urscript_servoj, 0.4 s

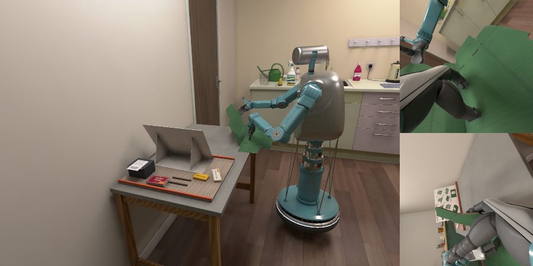R joints 47 23 -24 55 117 -74 47, 576 -123 193, -23 90 37, 62 43 -66, 96, tips 15 -12 123, 21 104 125, 3 106 125. L joints 35 17 -44 97 43 -66 -38, 468 20 18, 21 3 -98, -19 98 -1, 63, tips 14 -8 125, 20 -85 125, 4 -86 125. Torso joints 283. Base. Camera 131 1803 771, 37 -85 -37, -93 -37 -6
servoj([0.8176, 0.4049, -0.4182, 0.9617, 2.0449, -1.2922, 0.8283]) # right
rq_move(0) # right
set_thumb([0.015, -0.012, 0.123]) # right
set_index([0.021, 0.104, 0.125]) # right
set_middle([0.003, 0.106, 0.125]) # right
servoj([0.6045, 0.2964, -0.7739, 1.6981, 0.7487, -1.1565, -0.6665]) # left
rq_move(88) # left
set_thumb([0.014, -0.008, 0.125]) # left
set_index([0.020, -0.085, 0.125]) # left
set_middle([0.004, -0.086, 0.125]) # left
set_torso([0.283])
set_base([0.000, 0.000, 0.0000])

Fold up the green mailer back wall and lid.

servoj([0.8071, 0.3134, -0.3728, 0.8142, 2.0581, -1.1368, 0.8836]) # right
set_index([0.021, 0.106, 0.124]) # right
set_middle([0.004, 0.106, 0.125]) # right
servoj([0.6163, 0.3074, -0.7671, 1.7378, 0.7499, -1.2018, -0.6354]) # left
rq_move(85) # left
set_thumb([0.015, -0.008, 0.125]) # left
set_index([0.021, -0.086, 0.125]) # left
set_middle([0.004, -0.087, 0.125]) # left
set_base([0.000, 0.000, 0.0001])
